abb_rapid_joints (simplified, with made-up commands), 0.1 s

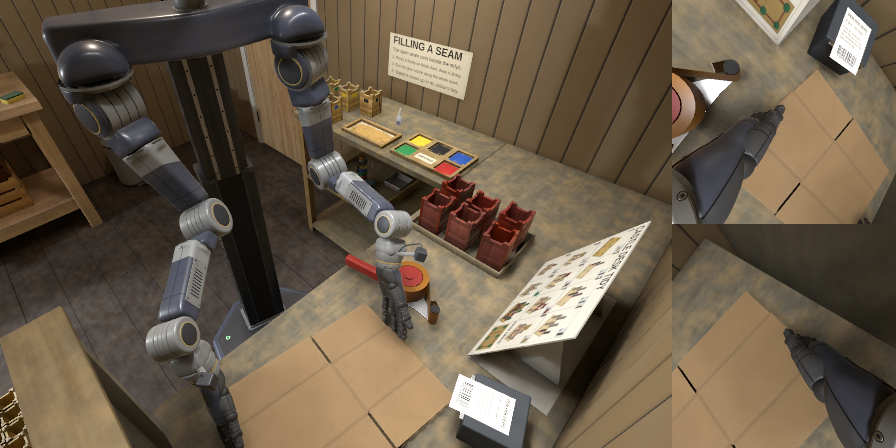R joints -32 31 62 69 -4 -72 46, 556 -159 75, 12 77 -63, 44 -61 -66, 28, tips 55 104 74, 26 141 101, 4 154 102, -18 145 98, -40 123 85. L joints 34 12 -32 79 33 -65 82, 527 141 91, 29 -86 -43, -32 -51 80, 29, tips 55 -104 75, 27 -141 100, 4 -154 101, -17 -145 97, -40 -121 87. Torso joints 744. Base. Camera 925 -156 862, -65 34 -67, 49 87 -3
T_ROB_R: MoveAbsJ [-31.5,30.9,62.1,69.2,-4.0,-72.5,46.4], v10, fine, tool0;
T_ROB_R: g_MoveTo 28.3;
T_ROB_R: Set_thumb [55.1,103.8,74.2];
T_ROB_R: Set_index [26.4,140.6,100.6];
T_ROB_R: Set_middle [3.9,153.5,101.7];
T_ROB_R: Set_ring [-17.7,145.1,97.6];
T_ROB_R: Set_little [-39.7,122.6,85.5];
T_ROB_L: MoveAbsJ [34.1,12.4,-31.8,79.0,32.5,-65.4,81.6], v10, fine, tool0;
T_ROB_L: g_MoveTo 28.8;
T_ROB_L: Set_thumb [55.5,-103.6,74.8];
T_ROB_L: Set_index [26.6,-140.8,100.4];
T_ROB_L: Set_middle [4.3,-154.0,101.1];
T_ROB_L: Set_ring [-17.5,-145.3,96.8];
T_ROB_L: Set_little [-39.9,-121.4,87.3];
Set_torso [743.8];
Set_base [0.0,0.0,0.0];

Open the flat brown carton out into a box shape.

T_ROB_R: MoveAbsJ [-34.6,28.7,63.4,72.1,-2.7,-72.8,49.0], v150, fine, tool0;
T_ROB_R: g_MoveTo 28.1;
T_ROB_R: Set_thumb [54.8,103.9,74.4];
T_ROB_R: Set_index [27.1,143.5,96.8];
T_ROB_R: Set_middle [4.8,153.5,102.0];
T_ROB_R: Set_ring [-17.7,145.9,96.9];
T_ROB_R: Set_little [-39.9,123.4,84.6];
T_ROB_L: MoveAbsJ [34.2,12.7,-31.9,78.5,34.1,-66.1,79.4], v30, fine, tool0;
T_ROB_L: g_MoveTo 28.7;
T_ROB_L: Set_thumb [55.5,-103.6,74.7];
T_ROB_L: Set_index [26.8,-143.4,96.7];
T_ROB_L: Set_middle [4.4,-153.1,102.1];
T_ROB_L: Set_ring [-17.5,-144.5,97.7];
T_ROB_L: Set_little [-39.6,-123.0,85.1];
